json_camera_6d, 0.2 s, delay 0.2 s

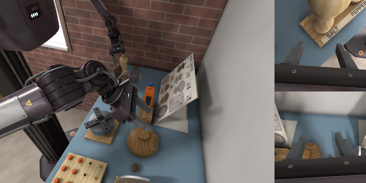R 32 82 451, 69 56 46, -6 67 -74, 60. L -131 -211 1083, 17 93 32, -86 29 -41, 66. Base. Camera 680, 8 -73 -67
{"right": {"position": [0.032, 0.082, 0.451], "rotation": [0.722, -0.482, -0.497, -0.059, 0.673, -0.737], "gripper": 0.060}, "left": {"position": [-0.131, -0.211, 1.083], "rotation": [0.477, 0.205, -0.855, -0.863, 0.293, -0.412], "gripper": 0.066}, "base": [0.000, 0.000, 0.000]}

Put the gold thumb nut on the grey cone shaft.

{"right": {"position": [0.032, 0.082, 0.450], "rotation": [0.721, -0.481, -0.498, -0.059, 0.674, -0.736], "gripper": 0.060}, "left": {"position": [-0.104, -0.223, 1.083], "rotation": [0.299, 0.431, -0.851, -0.954, 0.145, -0.262], "gripper": 0.043}, "base": [0.000, 0.000, -0.001]}
